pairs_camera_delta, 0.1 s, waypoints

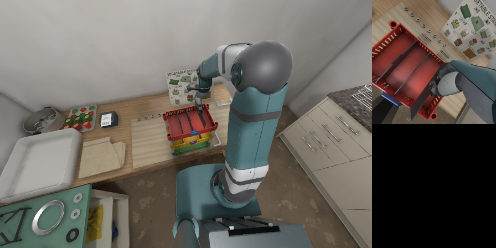R 82 -66 733, 14 95 29, -16 -26 95, 0, tips 20 55 115, 20 41 64, 5 42 112. Base. Head -4 58. Camera 935, 0 -54 -84

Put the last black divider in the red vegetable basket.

position x=+0 y=+1 z=+0 rotation rx=+0.6 ry=+0.4 rz=+0.4 thumb thumb_x=-9 thumb_y=+2 thumb_z=-2 index index_x=+0 index_y=-1 index_z=+1 middle middle_x=+0 middle_y=-1 middle_z=-1 | base forward=+0 left=+0 turn_left=+0.0
